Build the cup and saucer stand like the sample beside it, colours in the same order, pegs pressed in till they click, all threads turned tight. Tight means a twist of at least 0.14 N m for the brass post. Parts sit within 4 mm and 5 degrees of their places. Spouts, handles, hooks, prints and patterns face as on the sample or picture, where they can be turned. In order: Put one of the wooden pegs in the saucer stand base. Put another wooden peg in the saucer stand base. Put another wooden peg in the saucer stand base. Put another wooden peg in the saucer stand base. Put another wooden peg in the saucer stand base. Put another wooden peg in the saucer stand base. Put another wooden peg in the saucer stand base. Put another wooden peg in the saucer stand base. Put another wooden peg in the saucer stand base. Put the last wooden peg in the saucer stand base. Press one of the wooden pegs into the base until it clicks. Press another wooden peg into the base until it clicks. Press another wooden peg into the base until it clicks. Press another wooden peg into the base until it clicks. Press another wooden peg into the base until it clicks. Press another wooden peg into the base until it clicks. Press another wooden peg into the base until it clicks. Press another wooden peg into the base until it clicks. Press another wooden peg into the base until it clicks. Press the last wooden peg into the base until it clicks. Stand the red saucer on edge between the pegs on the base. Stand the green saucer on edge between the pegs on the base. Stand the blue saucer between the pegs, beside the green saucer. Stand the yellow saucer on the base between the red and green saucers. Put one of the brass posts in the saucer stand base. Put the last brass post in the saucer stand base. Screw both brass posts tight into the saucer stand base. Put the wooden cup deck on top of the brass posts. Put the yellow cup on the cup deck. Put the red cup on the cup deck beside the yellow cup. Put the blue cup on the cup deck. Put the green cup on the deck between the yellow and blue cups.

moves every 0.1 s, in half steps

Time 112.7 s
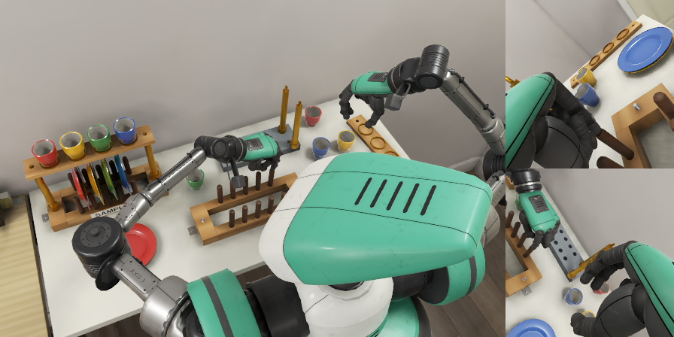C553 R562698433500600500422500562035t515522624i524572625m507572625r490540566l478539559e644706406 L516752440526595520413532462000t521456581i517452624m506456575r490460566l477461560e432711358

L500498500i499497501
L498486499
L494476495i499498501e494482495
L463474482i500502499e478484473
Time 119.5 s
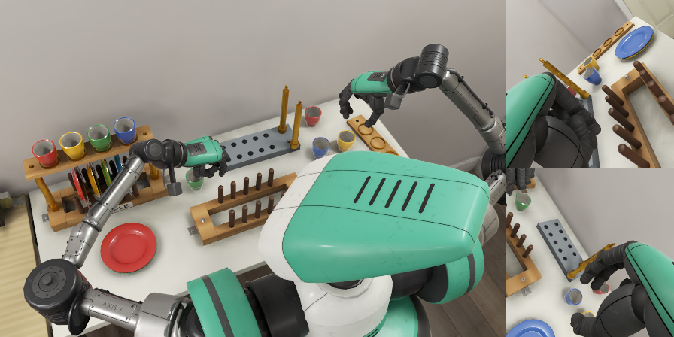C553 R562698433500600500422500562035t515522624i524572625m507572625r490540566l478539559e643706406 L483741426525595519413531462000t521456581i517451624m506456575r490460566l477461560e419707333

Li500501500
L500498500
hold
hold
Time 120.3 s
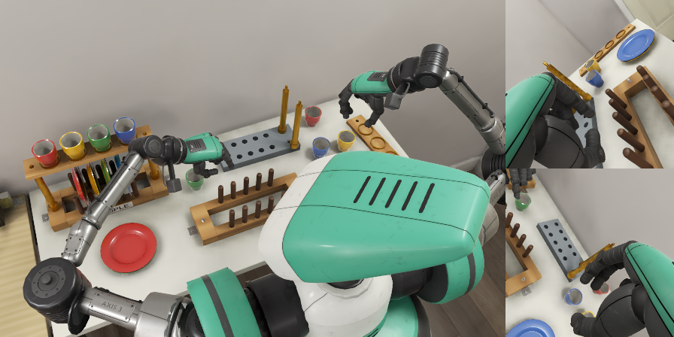C553 R562698433500600500422500562035t515522624i524572625m507572625r490540566l478539559e643706406 L483738426525595519413531462022t518473618i515416628m506456575r490460566l478461560e419706333

Lt496547514l501500500
hold
Lt499512498
hold
hold
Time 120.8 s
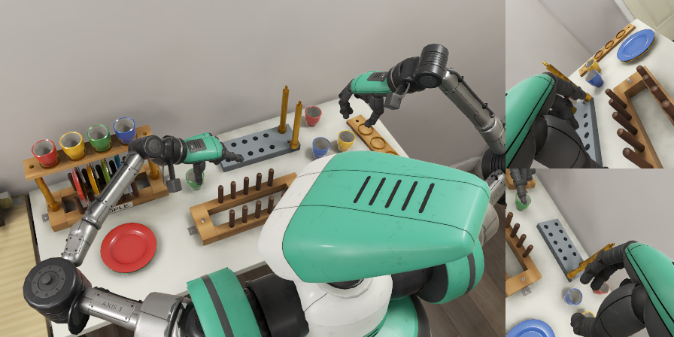C553 R562698433500600500422500562035t515522624i524572625m507572625r490540566l478539559e643706406 L483738426525595519413531462071t515512623i515395624m506456575r490460566l478461560e419706333

R467516490502498501500t500502500i500498500m500498500 L471508485499502502500t500492501i500503501
R433532482503494502500t500505500i499498500 L442516468496502505500t500487501i500509501
R410544473504492505500t501518496i499491498m499492498r500500498l501500498 L419524458495502506500t500485501i500512501
R404546471504492505500t500501500i500499500m500499500r499500500l501500500 L414524454495502506500t500487500i500512500
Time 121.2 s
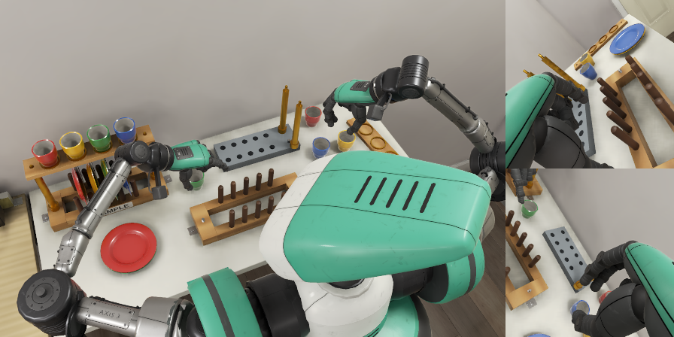C553 R554703431499600501420498560030t516525624i524570625m507571625r490540566l478539559e637709411 L476740421523596517412528462058t515502624i515402625m506456575r490460566l478461560e417706326

R404548471504492505500t501512497i499493499m500494499r500500499l500500499 L414526454494502505500t500487500i500512500e492494448
R404548474504492505500t499492502i500503501m500502501r500500501l500500501 L416524455494502505500t500486500i500513500e494492452
R404548474504492505500i500503501m500502501 L416524455495502506500t500486500i500513500e496494459
R404548474504490505500t499491502 L414526454495502506500t500489500i500512500e498496460
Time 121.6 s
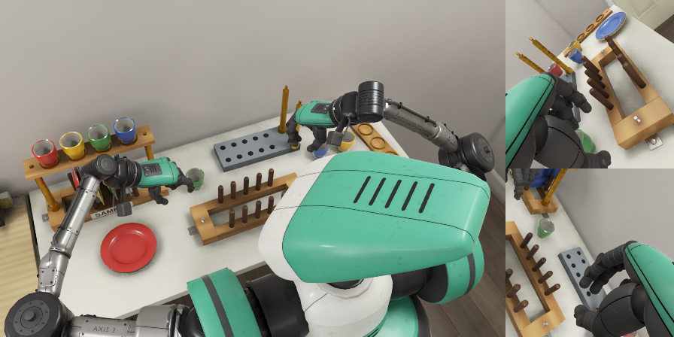C553 R531714425495600503416494555024t515528624i523567625m506568625r490540566l479539559e623715420 L455746410519597513410523463030t515483624i515420625m506456575r490460566l478461560e416705316

R404548471504490505500 L413526453495502506500t500502500i500502500
R405550472504492505500 L414526454495502506500t501490498i501512498m500500498r500500499l501500499
R405548472504492508500 L414526454495502506500t500501500i500502500m500501500r500500499l501500500
R406548475504492508500 L414526454494504508500t500497500i500504500r500500501
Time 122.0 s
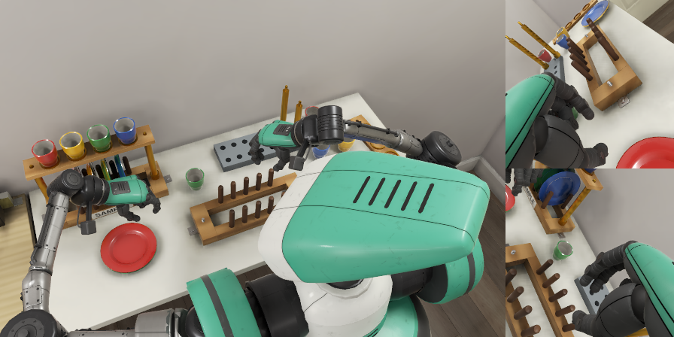C553 R510724419491599505413489549029t515525624i523569626m506569625r490540566l479539559e608721424 L437752400515598510409518463017t515476624i516431624m506456573r490460566l479461559e416705308

R406550475502492507500 L416528455494504508500t501491498i501509498m500501500r500500499l500500499
R404550474504492505500 L417530457495502506500t503472491i504527491m500500497r500500497l500500498
R404550474504492505500 L422534457495502506500t500499500i500500501m500499500r500499500l500500501
R404548474502492507500 L431540462495502506500t499510503i498490503r500500501l500500501
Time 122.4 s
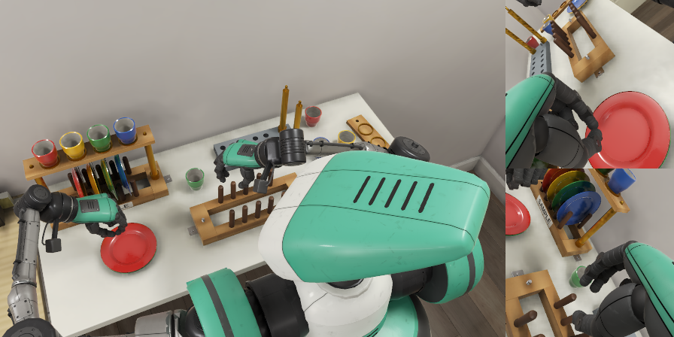C553 R493733414487599507411486544029t515525624i523569626m506569625r490540566l479539559e592727424 L421757392511599506407513464000t517461620i518447620m506457572r490460564l479461558e416705305

R406550475502492507500e433520489 L450544474495502506500r500500502
R404550477502492507500e435516486 L469544484
R404550477502492507500 L488528493
R406548475502492507500
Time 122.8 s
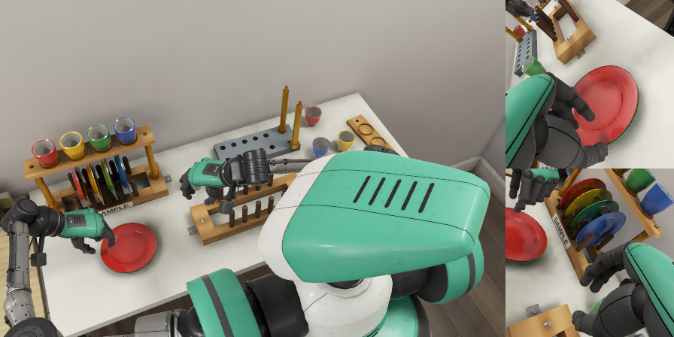C553 R470745407483598507409481537029t515525624i523569626m506569625r490540566l479539559e577730421 L411766386508600504407509465017t515476625i515432625m506456574r490460566l479461559e416707306

R407552476502492507500 Li500499500
R409554478502492507500
R413558478502492507500
R421560482502492507500
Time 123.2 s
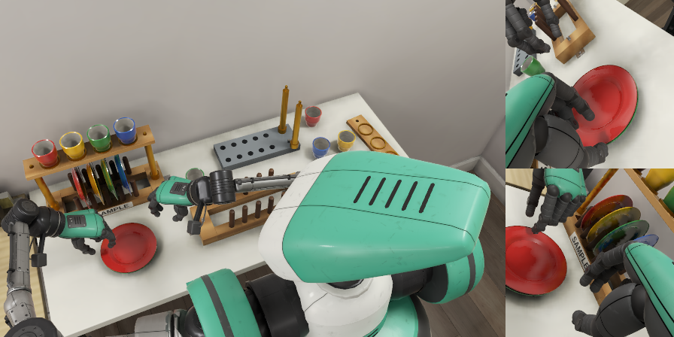C553 R450756402478597507408477531029t515525624i523569626m506569625r490540566l479539559e563734415 L411767386508600503407509465018t515476625i515431625m506456574r490460566l479461559e416707306

R444560487501494506500e468516476
R466554494501496506500e485514483
R487534500
R496512502
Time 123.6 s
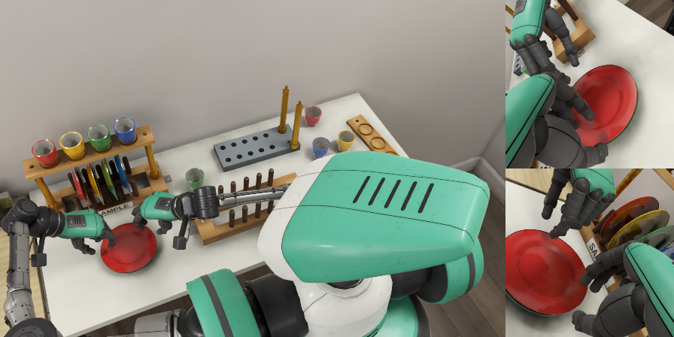C553 R441766399475597507407474527029t515525624i523569626m506569625r490540566l479539559e558737410 L411767386508600503407509465018t515476625i515431625m506456574r490460566l479461559e416707306

hold
hold
R500512500 L503522500
R500522497 L504540498
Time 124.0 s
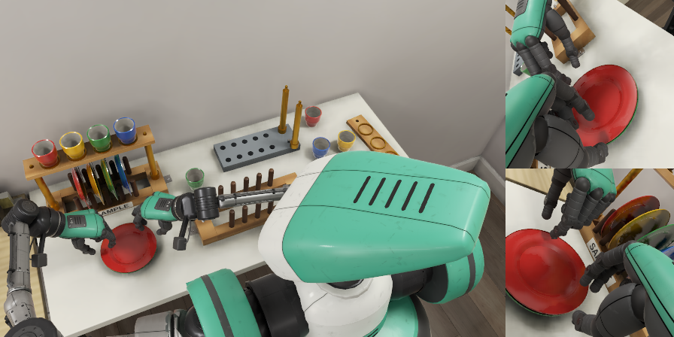C553 R441767399475597507408474528029t515525624i523569626m506569625r490540566l479539559e559737410 L412768386508600504407509465018t515476625i515431625m506456574r490460566l479461559e416707306

R498524496 L507536498
R494516495 L507520500
R489508494e488494499 L514508505
R486500495e484486501 L516502505501500498500
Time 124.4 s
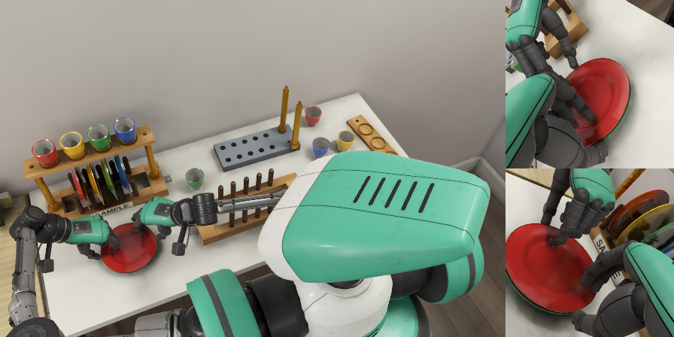C553 R440771399475597507407474528029t515525624i523569626m506569625r490540566l479539559e558738409 L413773386508600503407509465017t515476625i515431625m506456574r490460566l479461559e416708306

R490498497e487488500 L510496503505500486500
L500494500509500472500i499499501
L496492499512500464500t500495499
L493490500514500463500t500494499e501512521
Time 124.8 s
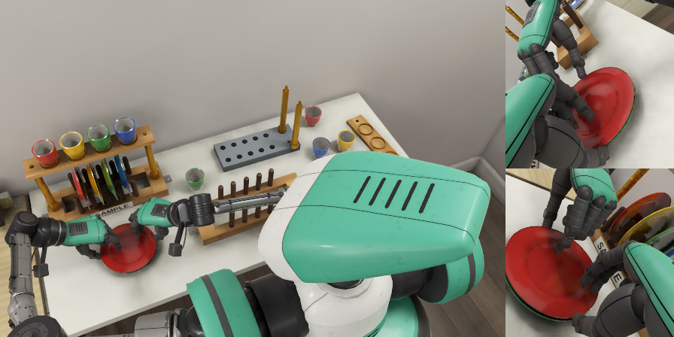C553 R439771398475597507407474528032t514523625i523569626m506569625r490540566l479539559e556737409 L414773387521598508409522466021t515480625i515430626m506456574r490460566l479461559e416710308

Rt502503500 L493490500514500463500t500493499
L493490500515500464500
L492492497515500464500t500493499
Rt503504499 L494492498513500467500
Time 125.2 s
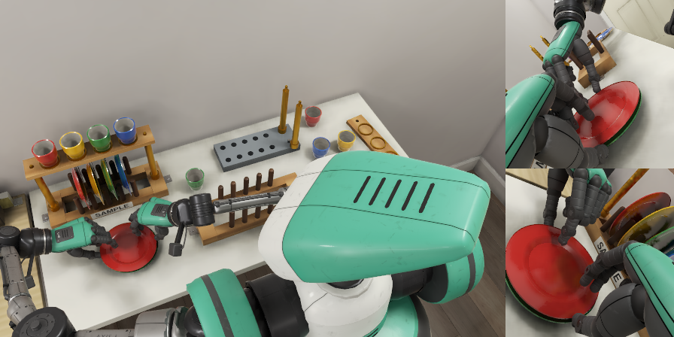C553 R439771398475597507407474528032t514522625i523569626m506569625r490540566l479539559e556737409 L414770387548586518420551470019t515477625i515430626m506456574r490460566l479461559e417714313

R502494501t503504499 L498492499509500479500e505526516
R508490503t503504499e503486512 L504488501e503514502
R518494506t503505499e513488515 L504484501500502497500t501494499e501504496
R524504508t502503500 L502482501e500500500
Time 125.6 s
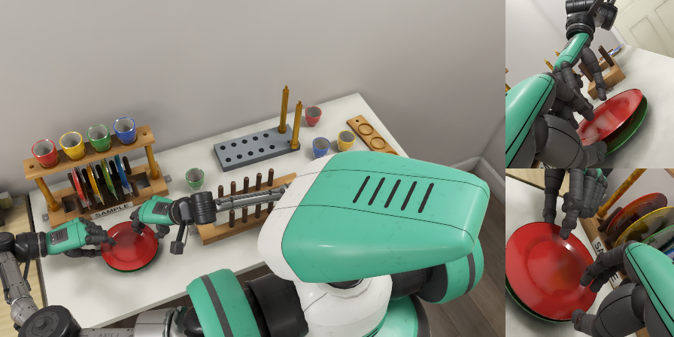C553 R440769399475596508408474528028t516526624i523569626m506569625r490540566l479539559e558735411 L414768387556580521425560472015t515473624i515430626m506456574r490460566l479461559e418717315

R520516507t499499501 L502488501500500500500
R506516502t498497501 L504492501t500499500
R494512498 L506496499t500501500
R486504495 L506500502
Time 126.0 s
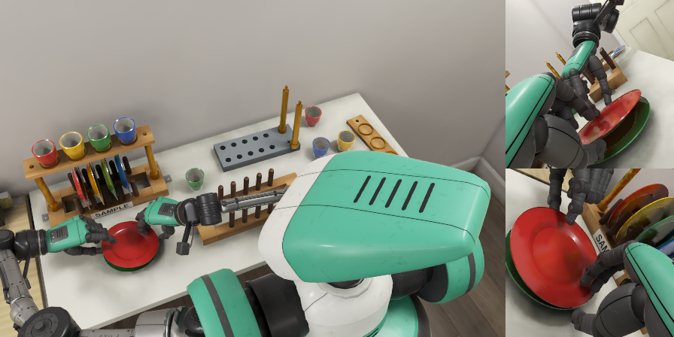C553 R442772400475597507408474528029t515525625i523569626m506569625r490540566l479539559e560736411 L415766387556580521425560472014t515472624i515430626m506456574r490460566l479461559e418717314

R485500493e482492497 L509502505t500501500
R486498495e484486501 L512502504t500501500
R492500497e489490501
R497500498
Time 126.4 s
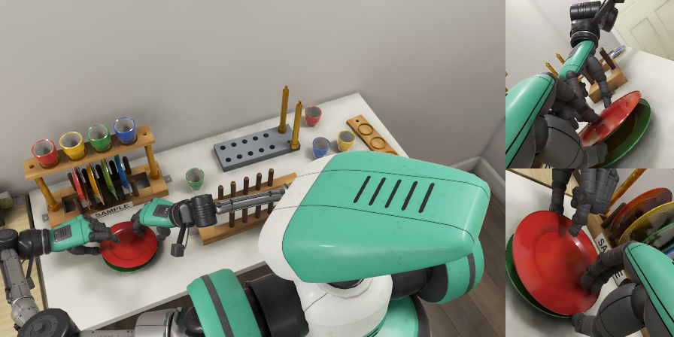C553 R440772399475597507408474528031t514523625i523569626m506569625r490540566l479539559e557734411 L416767388556580521425560472017t515475624i515430626m506456574r490460566l479461559e418717313

Rt502502500
Rm500500501
Rt502503499 Lt501500500
R500500500500500503500 Li500506499
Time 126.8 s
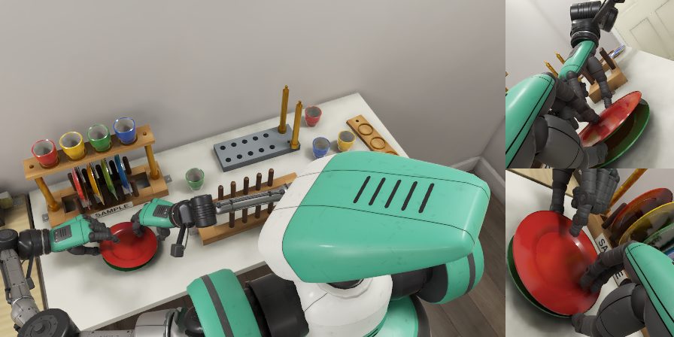C553 R439772398475597507407474528031t514523625i523569626m506569626r490540566l479539559e557734411 L416767388556580521425560472018t515476624i515430626m506456574r490460566l479461559e418717313

R503496500505500514500m500501500 L502496501t500500501i501507499
R506494499508500526500t502503499 L502492501t499500500i501507500
R507494498508500532500t502503500 L503486500i500504500
R508496496510500533500 L503484500i500504500
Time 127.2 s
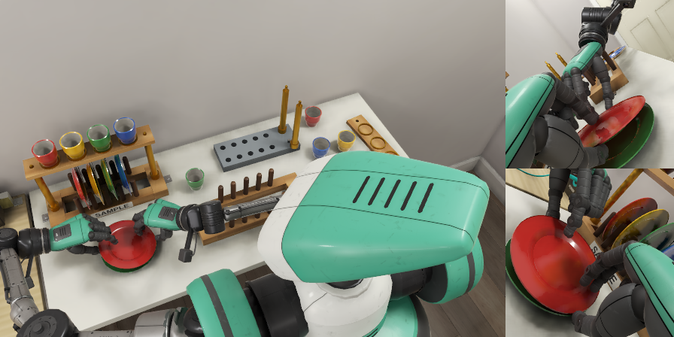C553 R440771398463592511411462526030t515524624i523569626m506570626r490540566l479539559e563740411 L416766388556580521425560472016t515478625i516437626m506456574r490460566l479461559e417717313

R510498497510500530500 L501482498t500499500i500505500
R510500497508500526500m500499500 L500480500i501505500
R507500498507500518500 L503482500i501505500
R506500499503500510500t499499500 L506484502i501505500
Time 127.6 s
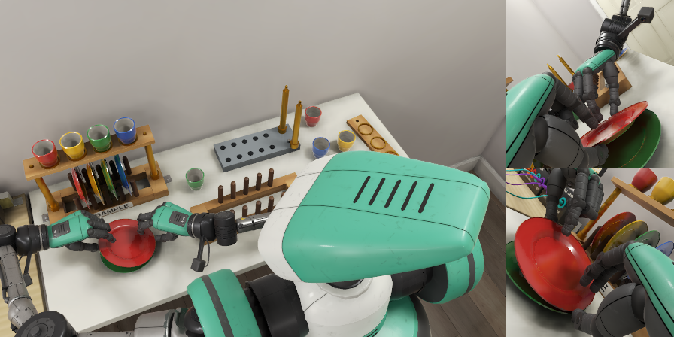C553 R441771398446582516421443523028t516526624i523569626m506569626r490540566l479539559e569748407 L417762388556580521425560472013t515478625i516443626m506456574r490460566l479461559e417715311

L504488501i500505500
L502490501t500496500
L502492501499500502500t501492499i501504498m500500499r500500499l500500499
L504492501498500503500t501488497i501507496m500500497r500500497l501500498
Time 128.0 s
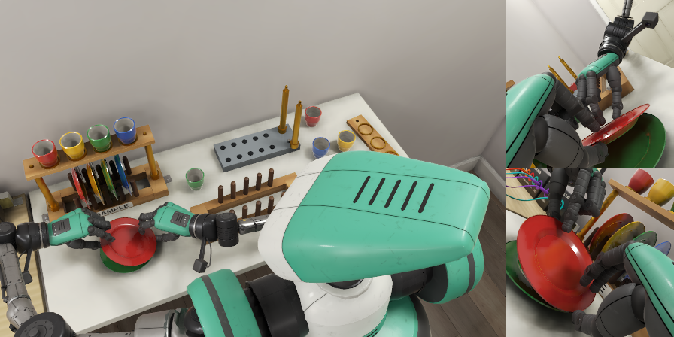C553 R441770398444581517423441523029t515525624i523569626m506569626r490540566l479539559e570749407 L417760388556580521425560472009t515476625i516448626m506456574r490460566l479461559e417715311

Lt501487497i501508496l501500497
Li501505498m500500497r500500497
Li501505499m500500497r500500497l501500497
Lt501493498i501506498m500500497r500500497
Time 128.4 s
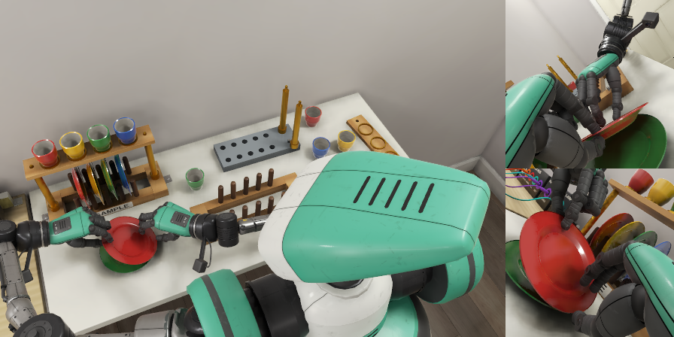C553 R441771398444581517422441523030t515524624i523569626m506569626r490540566l479539559e570749407 L418759388555581520424559472000t515468623i518453623m506456570r490460562l479461556e417714310

R502498501 L500498500i501506498m500500497r500500497l500499498
R509490505499500494500 L503492500498500506500t500493499i500505499m500500497r500500497l500500498
R517484508497502488500e501468528 L504482501496500515500t500494499i500504499m500500497l500500498
R521478511493502480500 L509470502493500522500t500495499m500500497r500499498l500499498
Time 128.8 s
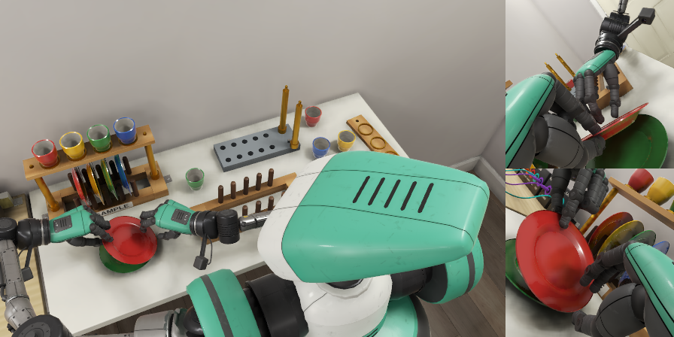C553 R443769399447583516420445524030t515524624i523569626m506569626r490540566l479539559e570746409 L418758388551584519421555471000t515469624i517453624m506456566r490460559l479461553e417713309

R523474513492500474500 L512462504491500528500i501503499m500499498
R523470513490500470500 L516452505487500533500i500501500
R524464511492500471500 L518444506486500535500r499498500l500499500
R532442514495500481500 L519438505488500536500t501490498i501504498
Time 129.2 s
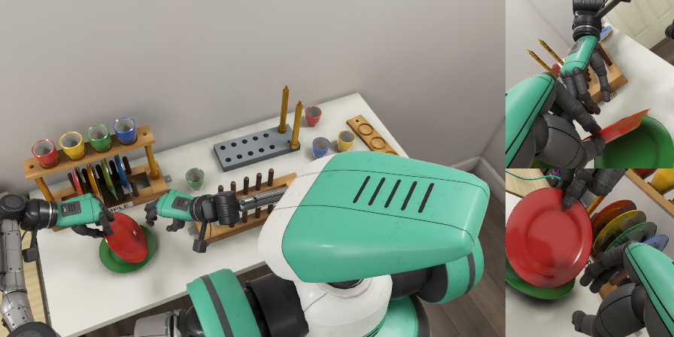C553 R448763402464593511411463527029t515524624i523569626m506569626r490540566l479539559e569735417 L420749389531594511412533467000t515469624i517454624m506455564r490459557l479459552e416707304

R546428523 L519436505488500536500t501491499i501505498m500500501
R567432531e561464532 L516432505488500536500
R582450538e581470529 L518434506488500536500
R590466544e596476523 L516438505486502535500t502492498l500500501
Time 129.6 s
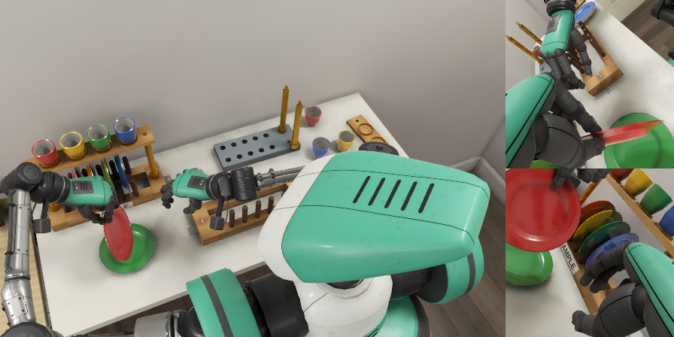C553 R461751408467594510410466527029t515524624i523569626m506569626r490540566l479539559e580727423 L422736390505600503407506465000t514469625i518454624m506455565r490458558l478459552e416703305

R594476545e602482515 L521444506487500533500
R596480546e606480506 L539444515492498524500
R596482546e607478499 L562446525495496514500
R596484546e609472490 L581456532495494509500
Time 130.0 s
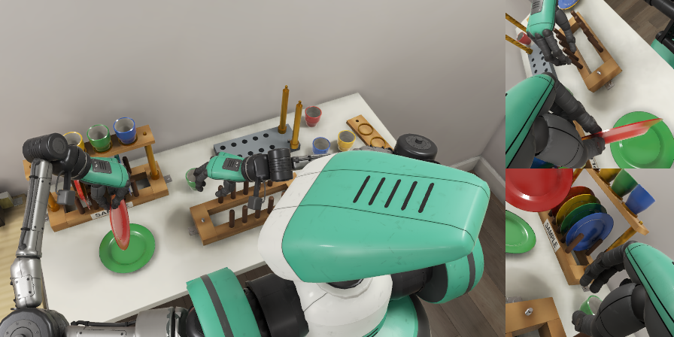C553 R481746417467594510410466527029t515524624i523569626m506569626r490540566l479539559e601723424 L430724393488599496408487464000t514469625i518454624m506455565r490458558l478459553e416701312

R597484547 L592472535497494508500
R596482546 L595480538497496508500e504488554
R596484546 L595484538497496508500e506488558
R596484546 L596486539497494508500e512488567
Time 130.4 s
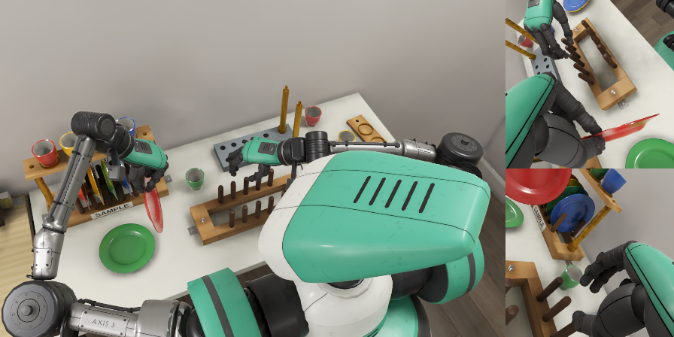C553 R501743427467594510410466527029t515524624i523569626m506569626r490540566l479539559e623716419 L449719401482598493410480461000t515469625i518455624m506455565r490458558l478459553e416698323

R595484548 L596486539497494508500e517488573
R594484545 L596484539498494506500e521484571
R594488545 L595488538498494506500
R593490544 L595488538497494508500
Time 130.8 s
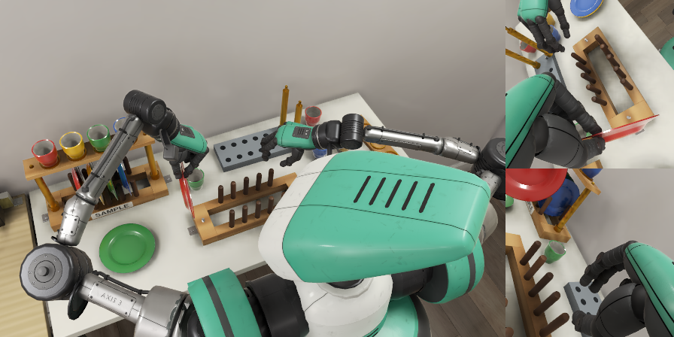C553 R518740435467594510410466527029t515524624i523569626m506569626r490540566l479539559e641708408 L466717408478597490413476458000t515469625i518455624m506455565r490458558l478459553e421695339

R587502542 L593492536497494508500t503492498i500503499m500501501
R568516532 L587496534498494506500
R544524521500498500500 L577502531498496506500
R520520510 L559508525498498503500e535486547
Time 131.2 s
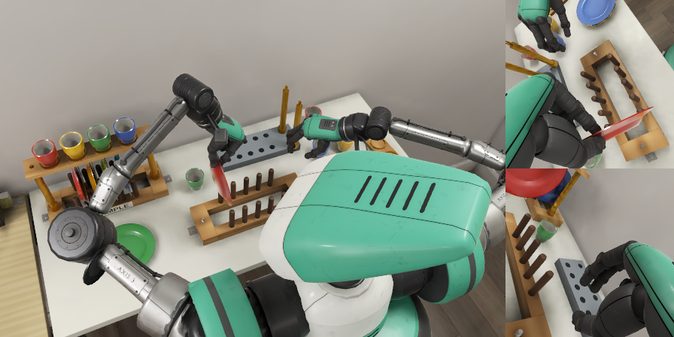C553 R535742443467594510410466527029t515524624i523569626m506569626r490540566l479539559e650705399 L487716416473595486416469455000t516468625i517453624m506456566r490458558l478459553e430692355

R506508502500500500500 L544516519498498503500
L524520508
R498498499 L510520503502498501500
L503514500
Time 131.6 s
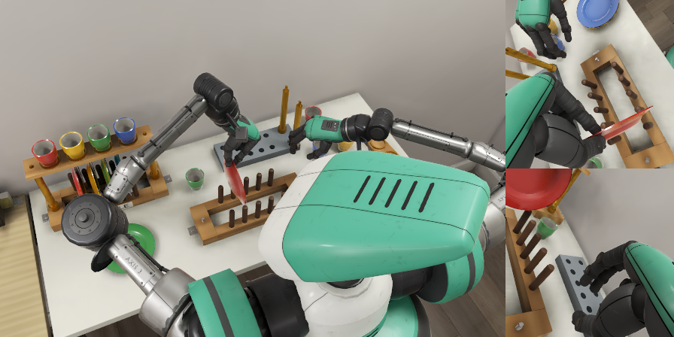C553 R536743444467594510410466527029t515524624i523569626m506569626r490540566l479539559e650705398 L493720419471595484417467454000t516468625i517453624m506456566r490458558l478459553e433692359

hold
hold
hold
L506512502495502509500
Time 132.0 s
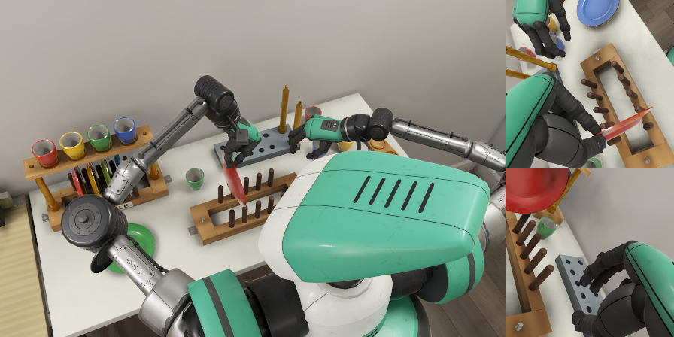C553 R536743444467594510410466527029t515524624i523569626m506569626r490540566l479539559e650705398 L493721419471595485418467454000t517468625i517453624m506456566r490458558l478459553e433692359

L509528505492504517500
L509544505
L506552502t500494498i501506498
L501554498
